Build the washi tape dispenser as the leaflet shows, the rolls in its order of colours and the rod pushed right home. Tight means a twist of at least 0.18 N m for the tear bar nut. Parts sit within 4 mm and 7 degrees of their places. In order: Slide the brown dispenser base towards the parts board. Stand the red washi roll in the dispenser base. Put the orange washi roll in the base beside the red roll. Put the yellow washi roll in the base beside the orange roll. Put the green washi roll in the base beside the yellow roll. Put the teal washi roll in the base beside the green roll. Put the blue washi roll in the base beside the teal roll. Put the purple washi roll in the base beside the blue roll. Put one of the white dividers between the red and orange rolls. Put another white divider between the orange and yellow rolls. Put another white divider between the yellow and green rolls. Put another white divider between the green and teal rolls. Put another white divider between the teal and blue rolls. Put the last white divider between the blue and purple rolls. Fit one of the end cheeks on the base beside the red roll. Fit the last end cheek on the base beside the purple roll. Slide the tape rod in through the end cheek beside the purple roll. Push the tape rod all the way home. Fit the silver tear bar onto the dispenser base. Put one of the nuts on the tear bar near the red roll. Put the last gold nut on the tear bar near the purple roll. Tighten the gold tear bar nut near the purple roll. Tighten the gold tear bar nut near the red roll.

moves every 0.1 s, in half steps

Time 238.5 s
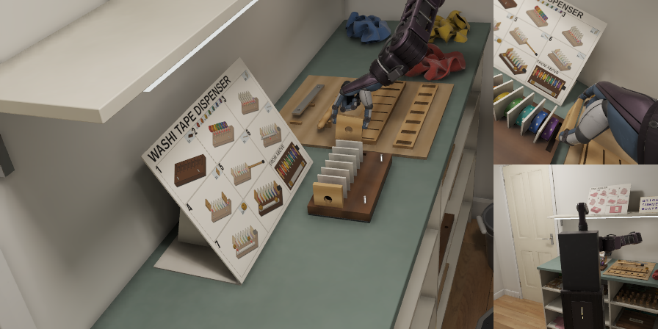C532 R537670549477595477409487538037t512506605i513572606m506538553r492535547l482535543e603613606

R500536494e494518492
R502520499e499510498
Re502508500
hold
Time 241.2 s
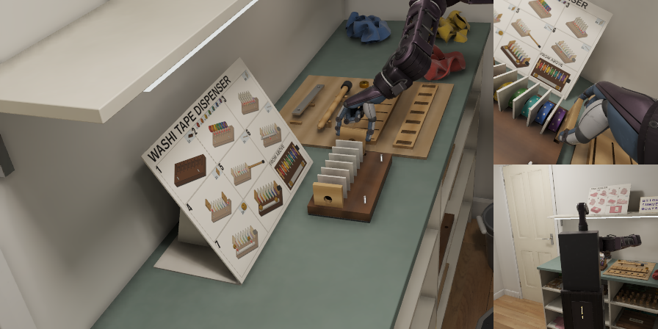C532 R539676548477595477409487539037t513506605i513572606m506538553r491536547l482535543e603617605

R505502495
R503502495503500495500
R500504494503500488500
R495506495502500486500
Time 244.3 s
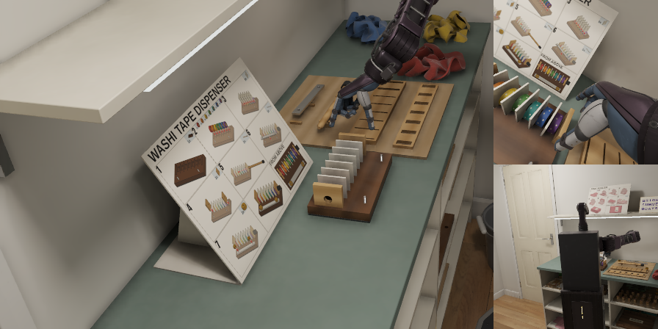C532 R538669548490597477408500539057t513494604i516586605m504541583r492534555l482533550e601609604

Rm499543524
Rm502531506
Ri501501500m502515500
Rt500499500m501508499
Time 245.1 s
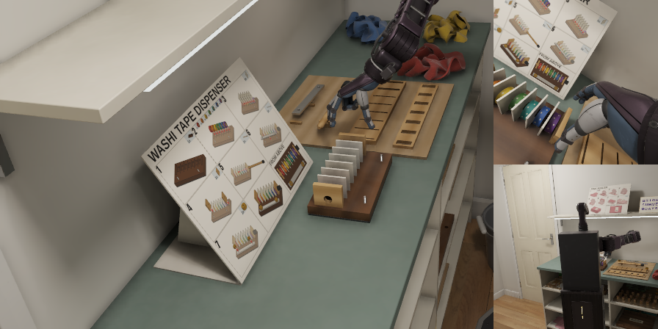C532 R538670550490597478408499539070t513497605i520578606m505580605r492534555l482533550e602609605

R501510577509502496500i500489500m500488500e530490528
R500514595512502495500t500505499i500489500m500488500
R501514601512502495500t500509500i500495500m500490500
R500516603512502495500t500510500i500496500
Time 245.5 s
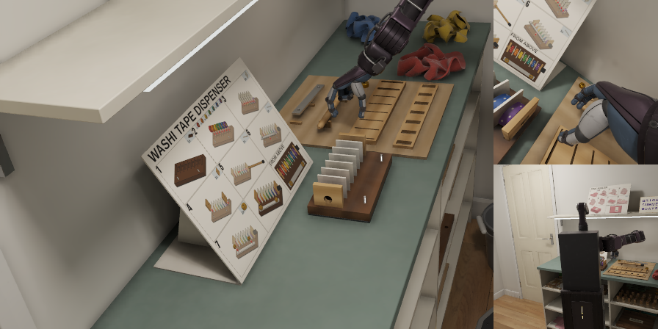C532 R538673569493599485409500540048t513507605i520567606m505567605r492534555l482533550e610608611

R500516605512502495500t500502500m500499500
R499514607512502495500t500508499i499492499m500495499r500500499l501500499e533496523
R500514605511502497500t500501500i500498500m500499500r500500501l501500500e525496517
R498514603511502497500t500510498i500495499m500495499r500500499l500500499e523498514
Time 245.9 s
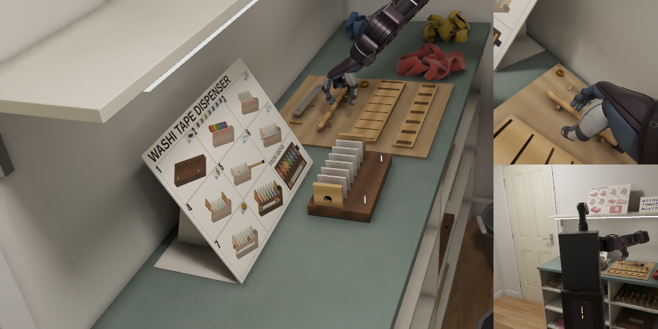C532 R538676593497600493409500542035t513514605i520562605m505563605r492534555l482533550e617608616

R499514601512502495500t500499500i500503500m500502500r500500501l500500501e518500511
R501512585511502497500t500499500i500503500
R500508558509502498500m500503501
R500504531
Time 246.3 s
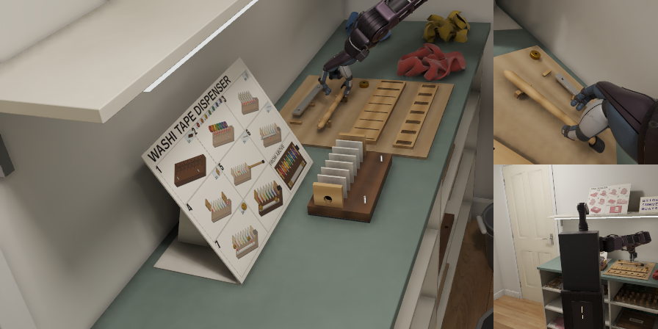C532 R538679612500600500410500543037t513515604i520564605m505564605r492534556l482533550e620608618

R501500513
hold
hold
R501498496
hold
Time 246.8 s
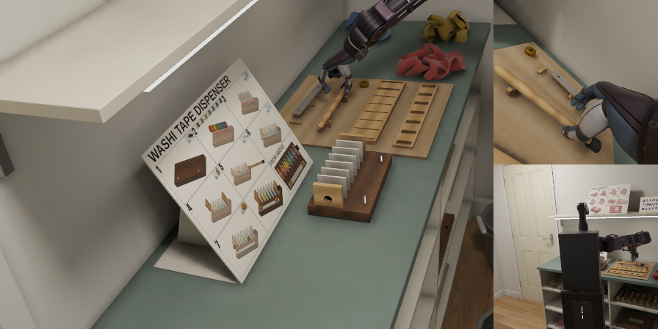C532 R538680614500600501410500543038t513514604i520565605m505565605r492534556l482533550e620608618

hold
R501498496
hold
R501498496
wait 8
R502498500
hold
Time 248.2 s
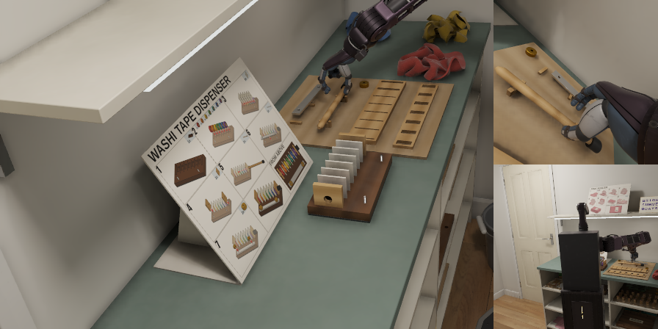C532 R538679613500600501410500543038t513514604i520565605m505565605r492534556l482533550e620608618

hold
hold
R500512498t500513500i500488500m500488500
R500526498500498498500
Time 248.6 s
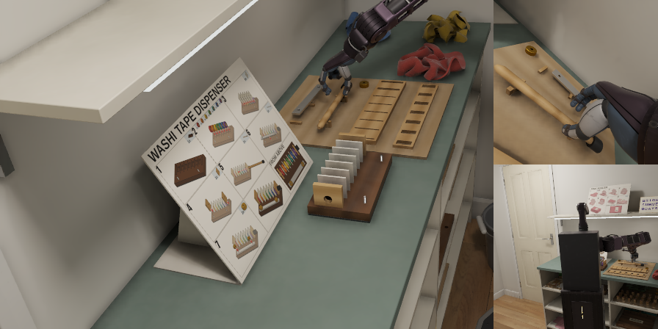C532 R538681614500600501410500543027t513520605i520559606m505559606r492534556l482533550e620609618

R502534500t500512500i500488500m500487500
R502530500t500502499i500498499m500498499
R500518498t501507498i499496499m500496498r500500499l500500498
Rt500502499i500498500m500498499l500500499
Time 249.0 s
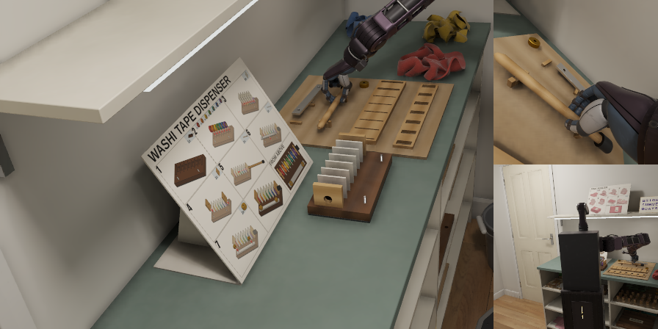C532 R538687614501600501409500542013t513526604i520552605m505552605r492534555l482533550e618612617

Rt501509498i499495499m500494499l500500499
Rt502515495i499492497m500492497r500500497l500500498
Rt502518494i499491497m500491497l501500498
Ri499492498
Rr500500498l501501498
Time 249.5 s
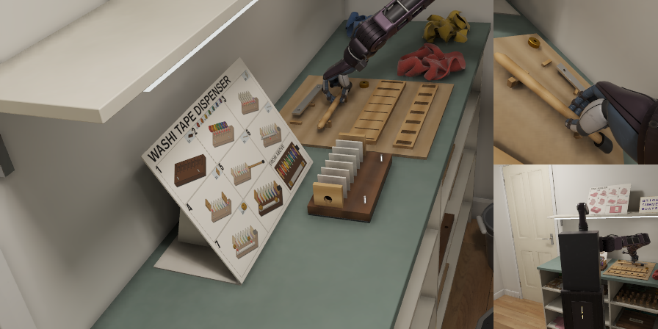C532 R538687614501600501409500542011t513527604i520550605m506550605r492534552l482533547e618612617

R502498499m499492496r500500498
R502496499i499492497r500500498l500500498
R500490498
R500482498r500500498l500500498
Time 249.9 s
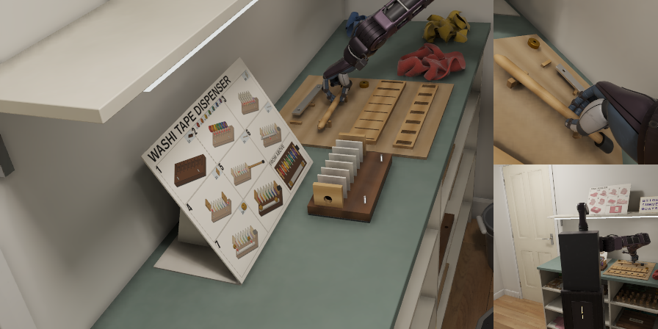C532 R538685614501600501409500542011t513527604i520550605m505550605r492534550l482533545e618612617

R503476497
R508480485
R516488471r500501499l500501499
R530492448500498500500e513492507
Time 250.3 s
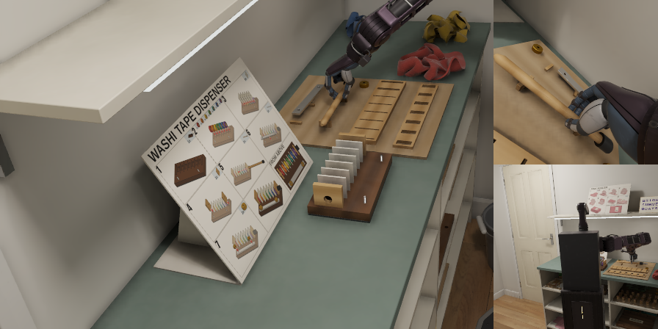C532 R540682610501600501409500542011t513527604i520550605m505550605r492534548l482534544e620610618

R542492426500496500500e515492508
R549492413500496500500e515494508
R552492412500496500500r500501499
R545494421
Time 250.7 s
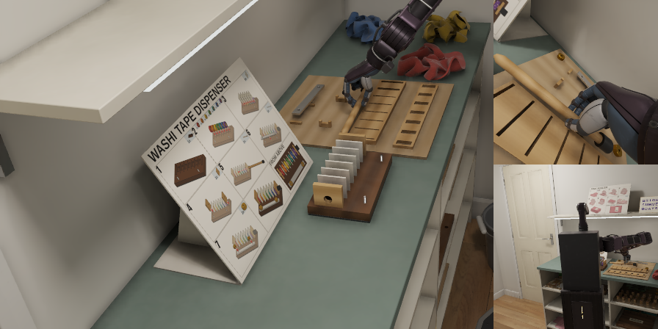C532 R550681592500600501408500539011t513527604i520550605m505550605r492535548l482535543e622609619

R535498435500498500500
R521508460
R508516484
R503514495
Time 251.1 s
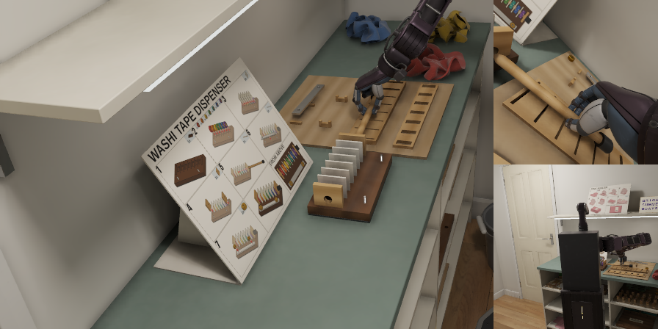C532 R554683585500600501408500539011t513527604i520550605m505550605r492535547l482535543e621611619

hold
hold
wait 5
R499498498
R497498495
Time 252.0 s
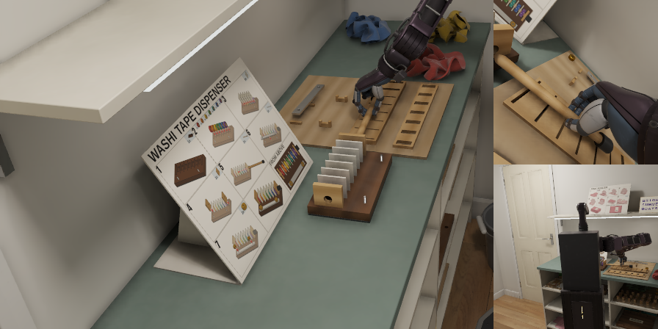C532 R554683585500600501408500539011t513527604i520550605m505550605r492535547l482535543e621611618

R496498493498500501500
R496500491
R496500491500500500500
R497498489
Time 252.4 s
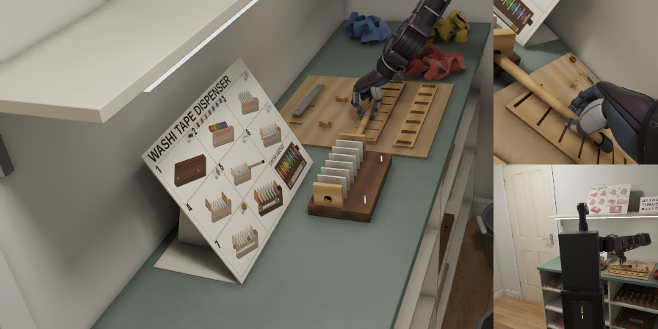C532 R553683584500600500408500539011t513527604i520550605m505550605r492535547l482535543e620611618

R499498489
R499500489
R499500489
R497498489
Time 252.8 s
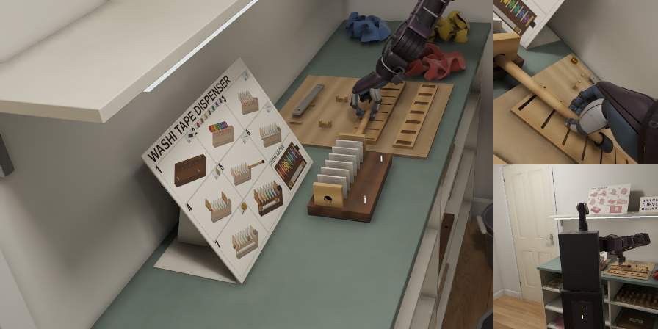C532 R552683582500600500408500539011t513527604i520550605m505550605r492535547l482535543e618612617

R497498489
hold
R501498496
hold
hold
